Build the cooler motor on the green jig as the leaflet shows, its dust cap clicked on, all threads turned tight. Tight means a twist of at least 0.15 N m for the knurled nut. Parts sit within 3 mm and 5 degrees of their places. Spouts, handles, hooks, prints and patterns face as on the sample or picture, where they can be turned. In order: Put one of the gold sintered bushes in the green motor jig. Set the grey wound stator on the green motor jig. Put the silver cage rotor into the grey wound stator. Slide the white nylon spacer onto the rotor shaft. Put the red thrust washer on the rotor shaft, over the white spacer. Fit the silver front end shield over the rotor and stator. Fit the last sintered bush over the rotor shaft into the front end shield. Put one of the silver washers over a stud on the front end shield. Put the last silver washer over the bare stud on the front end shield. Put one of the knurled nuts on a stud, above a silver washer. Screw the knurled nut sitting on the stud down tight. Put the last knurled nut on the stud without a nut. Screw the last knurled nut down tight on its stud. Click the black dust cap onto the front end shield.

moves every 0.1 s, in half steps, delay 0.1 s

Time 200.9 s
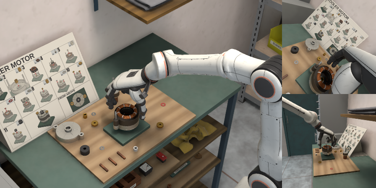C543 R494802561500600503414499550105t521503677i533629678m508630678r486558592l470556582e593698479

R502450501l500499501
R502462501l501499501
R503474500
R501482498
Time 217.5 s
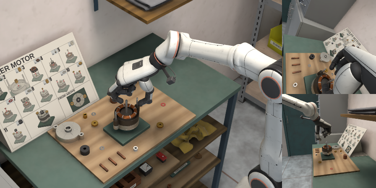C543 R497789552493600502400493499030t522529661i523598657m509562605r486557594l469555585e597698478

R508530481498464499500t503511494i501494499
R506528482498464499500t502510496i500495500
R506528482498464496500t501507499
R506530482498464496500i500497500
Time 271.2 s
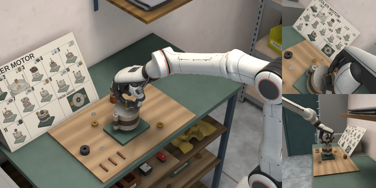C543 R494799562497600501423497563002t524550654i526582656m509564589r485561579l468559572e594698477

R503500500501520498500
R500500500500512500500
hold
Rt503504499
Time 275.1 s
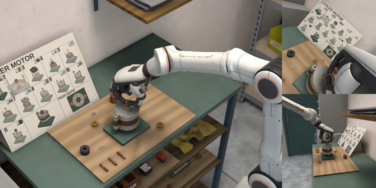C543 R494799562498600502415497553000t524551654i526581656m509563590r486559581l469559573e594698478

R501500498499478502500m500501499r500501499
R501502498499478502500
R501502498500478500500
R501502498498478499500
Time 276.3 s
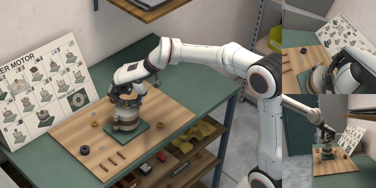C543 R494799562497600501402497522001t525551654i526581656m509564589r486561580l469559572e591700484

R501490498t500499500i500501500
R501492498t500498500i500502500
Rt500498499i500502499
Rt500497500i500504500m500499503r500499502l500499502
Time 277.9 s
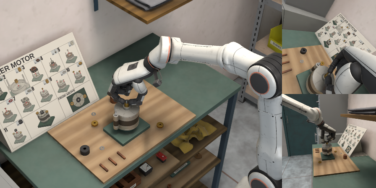C543 R494798562497600501402497522000t524551654i526581656m509562601r486557589l470556580e591700484

R501500498500508500500
R501500498500518500500
R502502497500522500500
R502502497500522500500
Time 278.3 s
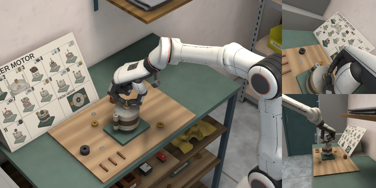C543 R494798562497600501404497528000t524551654i526581656m509562599r486558588l470557580e592699483

R503502500502522501500
R502502501502522501500
R500502500501522498500
R500502497501522498500
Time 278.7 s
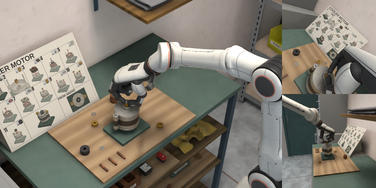C543 R494798562497600501409497542000t524551654i526581656m509562599r486558588l470557580e593698480

R500500497502520501500
R501500498502520501500
R501502498501522498500
R501502498501522498500
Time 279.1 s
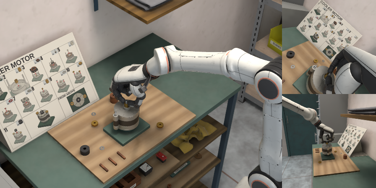C543 R494798562497600501418497558000t524551654i526582657m509562599r486558588l470557580e594698478

R501502498500522500500
R503502500500520500500
R500502500501512498500
R500502500
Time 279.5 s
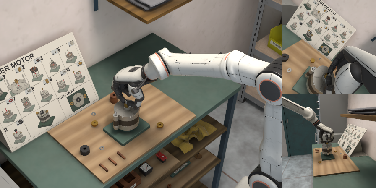C543 R494798562497600501429497570000t523551654i526582657m509562599r486558588l470557580e595698476

hold
hold
R503498500t501502499i500499499
R503496500t499500500i500499500
R500494500t500499500i500501500
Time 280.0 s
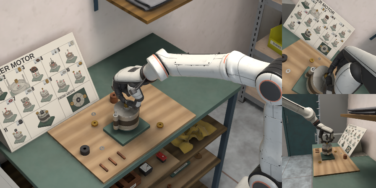C543 R494798562498600502430497571000t523551654i526582657m509562599r486558588l470557580e595698476

R500490500t500498500i500502500
Rt501497500i500503500
Rt500496500i499505500m500500502r500500502l500500502
Rt501498500m500500503r500500503
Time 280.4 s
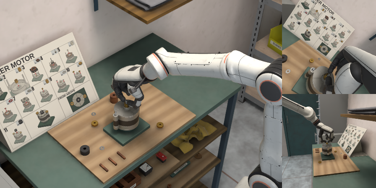C543 R494797562498600502430497571003t523548654i526584657m509562599r486558588l470557580e595698476

Rm500500503l501499503
Rt501504501i500497500m500500505r500499504l501499504
R503500500t501506501i501495500
R503502500
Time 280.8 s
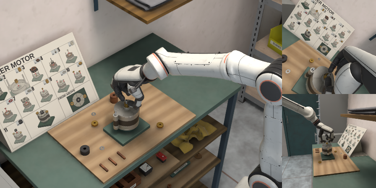C543 R494797562498600502430497571006t524547654i525587657m509562602r486558592l470556583e595698476

R502502501t500504500i501495500
Rt500498500i501495500
Ri500495500
Rt500502498i500497498l500500499
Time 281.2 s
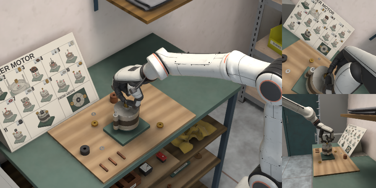C543 R494798562498600502430497571000t525551655i526581657m509562605r486557594l470556585e595698476

Rt500504498i500498498m500500498r500500498l500500498
Rt500506498i500497498m500500497r500501497l500500497
R501506498m500500496r500501496l500500497
R501512498500498500500
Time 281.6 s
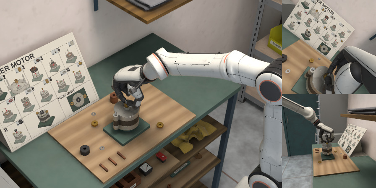C543 R494798562498600502430497571000t524550654i526580657m509562604r486557593l470556584e595698476

R503518500500488500500t501506498i501495498m500500497r500500498l501501498
R503520500498476499500
R503520500498470499500t501507498i501494498m500500498r500500498l501501498
R501522498498470499500
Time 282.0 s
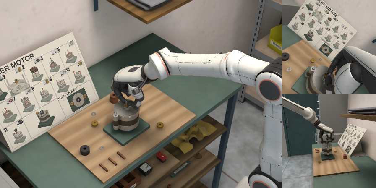C543 R494798562498600502424497565000t525550654i526581656m509562600r486558589l470557580e594698477

R502522497498470499500t500508498i501493498m500500498r499501498l500500498
R502522497497470500500
R503522500497470500500t500509497i501492497m500500498r500501498
R501520498498468499500t501510497i502491496m500501498l500500499
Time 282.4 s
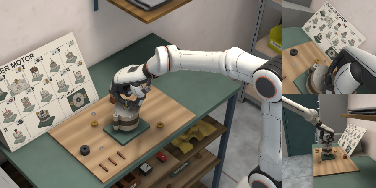C543 R494800562497600502411497546000t525550654i526581656m509562598r486558587l470557578e593698480

R501518498498468499500
R501516498497472500500t501511496i502490496m500500498r500500498l500501499
R502516497497482500500
Rt500512495i502489495m500500498r499501498l501501498
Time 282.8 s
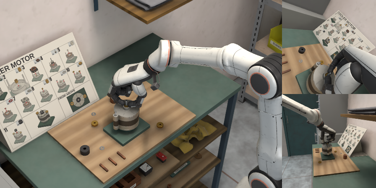C543 R493800562497600501403497525000t526550654i526581656m509563595r486559585l469557577e591700484

R502514497
Rt499513495i502488495r500501498
R502512497t499510496i501490496m500500499r500500499
R502498497t500503499i500497499m500499500r500500501
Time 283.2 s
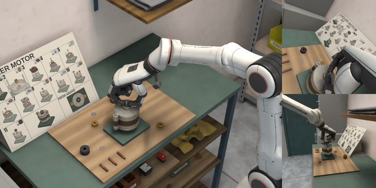C543 R493800562496600501403496522000t526550654i527581656m509563594r486560583l469558576e590700485

R502484497t500499500i500501500m500500501r500500501l500500501
R501478498t501498500m500500501
R501480498t501497500i500503500
Rt499496500i499506500m500500503r500499503l501498503
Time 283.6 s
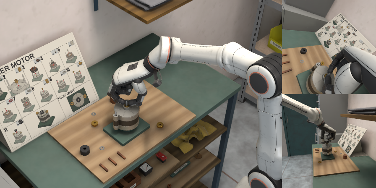C543 R494798562497600500402497522001t526550654i526581656m509562594r486559584l469558576e591700484

Rm500499508l501498504
Rm500500508l501498504
Rm500500503r500500503l501498504
Rm500500503l500500502
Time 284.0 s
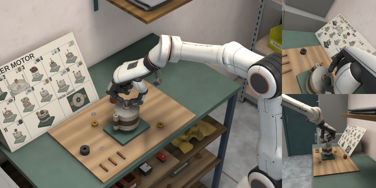C543 R494797562497600500402497522007t525546654i525587656m509562601r486558587l470556580e591700484

Rm499500503r500500503l500500503
R503496500r500500503
R503488500m500500502l501500502
R501478498r500499502
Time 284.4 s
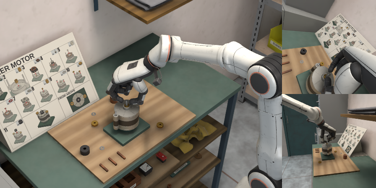C543 R494797562497600500402497522007t525546654i525587656m509562604r486558591l469555583e591700484

R501464498r500499502
R500456497500502500500
R495468491500516500500
R490486484500528500500
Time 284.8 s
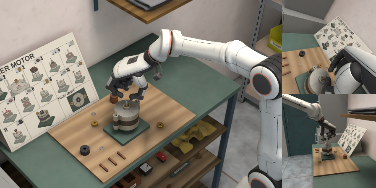C543 R493790562497600500403497523007t525546654i525587656m509561605r486557593l470555584e593699482

R485494478501534498500
R485496478501536498500
R485496478502536501500
R485498478502536501500
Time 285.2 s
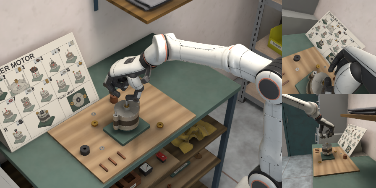C543 R490788558498600501411498545007t525546654i525587656m509561605r486557593l470555584e595698477

R485498478500536500500
R485502478500536500500
R485504478501536498500
R485506478501536498500
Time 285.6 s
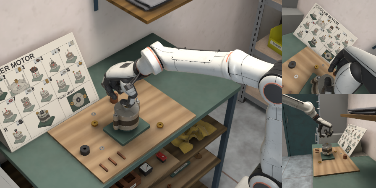C543 R487788553498600501427498568007t525546654i525587656m509561605r486557593l470555584e596697474

R485508478500538500500
R485512478500538500500
R483518479503538500500
R482522478501538498500
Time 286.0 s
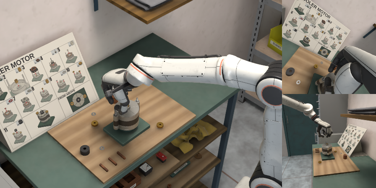C543 R483790548498600501449498586007t525546654i525587656m509561605r486557593l470555584e593698473

R480526474500538500500
R480532474500538500500
R479536475500536500500
R479538475498534499500
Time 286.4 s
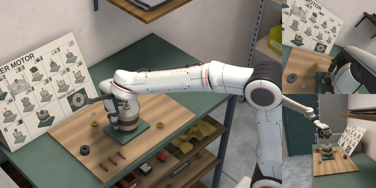C543 R479796543498600503476497597007t525546654i525587656m509561605r486557593l470555584e584700475

R482538478498532499500
R484536482500528500500
R485536483500524500500
R487538484498524499500
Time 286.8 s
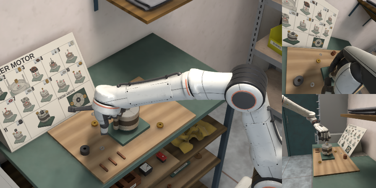C543 R474804538499600503500497600007t525546654i525587656m509561605r486557593l470555584e573704476

R489542488498524499500
R491546493500526500500
R495550496500528500500
R500550500500528500500
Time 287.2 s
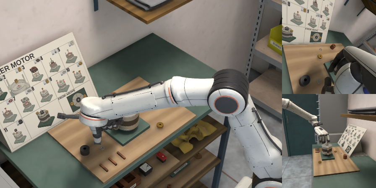C543 R471814536500600502520498598007t525546654i525587656m509561605r486557593l470555584e562709477

R505542507500524500500
R508530509500516500500
R508520509500510500500
R508512506500508500500
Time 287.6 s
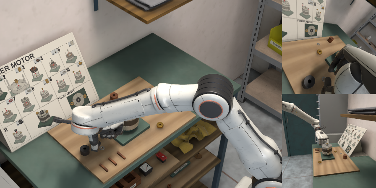C543 R471824536501600502537498593007t525546654i525587656m509561605r486557593l470555584e554715479

R505508504
R503504502499502502500
R503500502
hold
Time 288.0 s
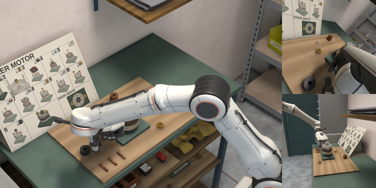C543 R472826537501600502540498591007t525546654i525587656m509561605r486557593l470555584e552716480

hold
R502500497
R504504495
R505508494
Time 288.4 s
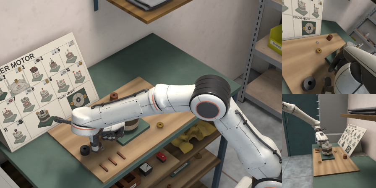C543 R472827537500600502541498591007t525546654i525587656m509561605r486557593l470555584e552716480

R504512495
R502514497
R502514497
R501512498
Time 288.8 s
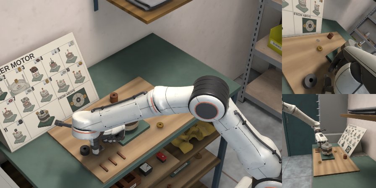C543 R472829536501600502541498591007t525546654i525587656m509561605r486557593l470555584e552716480

R503510500
R503508500
hold
hold
